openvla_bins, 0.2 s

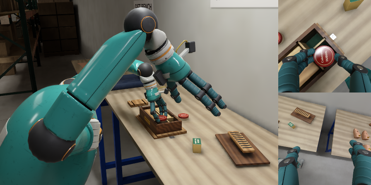R 138 24 674, 57 70 42, 49 11 -86, 126, tips 0 -75 146, 12 74 147, -12 74 147. L 102 117 1306, 32 94 15, -45 29 -84, 48, tips 0 32 145, 12 -32 147, -12 -33 146. Base. Camera 594, -4 -95 -31

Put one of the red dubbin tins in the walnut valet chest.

128 128 128 128 128 128 255 128 128 128 128 128 128 128 128 128 128 128 128 128 128 128 69 128 142 132 128 115 131 128 115 131 128 128 128
